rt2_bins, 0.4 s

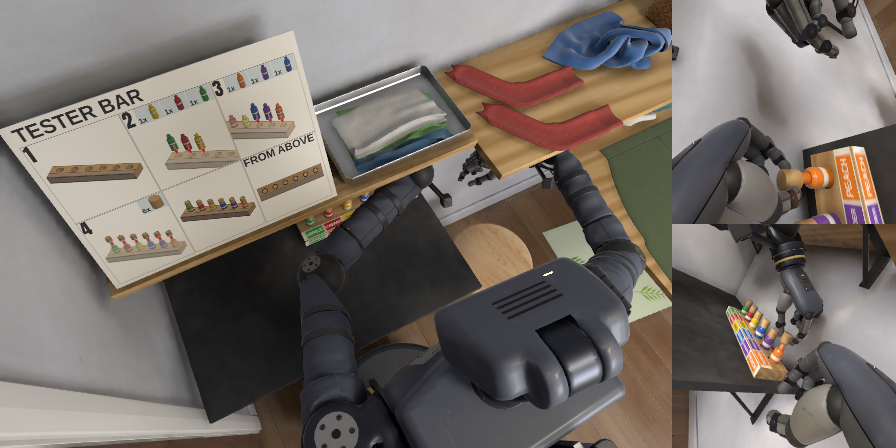R 470 -387 72, 16 50 -85, 52 69 50, 10, tips 15 29 124, 15 65 125, 6 43 74, -10 40 66, -21 39 60. L 565 -239 100, 38 19 -91, -42 91 1, 10, tips 15 -29 124, 15 -62 125, 7 -46 63, -11 -43 56, -22 -42 51. Base. Camera 98 219 1085, 38 -20 -90, -47 -88 0

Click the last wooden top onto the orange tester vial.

0 128 128 128 128 128 128 228 128 128 128 128 128 128 128 128 128 128 128 128 128 128 128 129 127 128 127 128 128 255 128 128 128 128 128 128 128 128 128 128 128 128 128 128 128 128 128 128
